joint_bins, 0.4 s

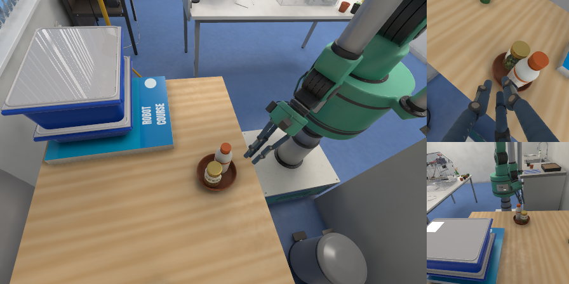R joints -26 0 56 121 1 -37 121, 498 226 122, 58 28 -76, 81 -19 55, 24. Torso joints 163. Camera 746 496 690, -19 -51 -84, -97 21 10

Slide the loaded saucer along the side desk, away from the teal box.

122 146 134 111 129 128 183 49 128
